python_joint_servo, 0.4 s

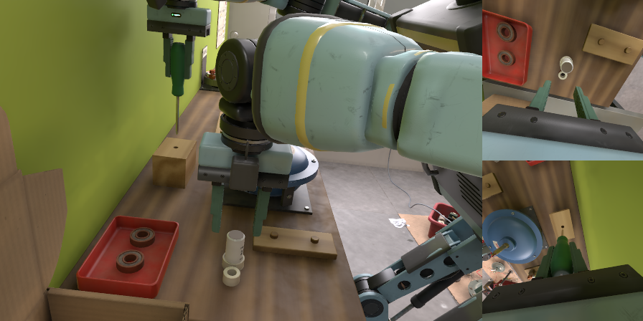R joints 133 0 -91 42 -80 100 -44, 636 -40 234, 0 0 -100, 100 -6 0, 27. L joints 130 55 -102 111 -86 83 -33, 486 271 101, 1 -1 -100, -100 -3 -1, 45. Torso joints 375. Base. Camera 484 689 387, 1 -91 -42, -99 -5 9
right.servo_j([2.328, -0.001, -1.593, 0.727, -1.391, 1.739, -0.776])
right.gripper.move(0.027)
left.servo_j([2.265, 0.954, -1.788, 1.930, -1.500, 1.456, -0.576])
left.gripper.move(0.045)
torso.move(0.375)
base.move(0.000, 0.000, 0.000)

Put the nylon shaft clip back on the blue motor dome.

right.servo_j([2.310, 0.002, -1.604, 0.747, -1.405, 1.719, -0.773])
right.gripper.move(0.000)
left.servo_j([2.265, 0.955, -1.788, 1.931, -1.500, 1.455, -0.575])
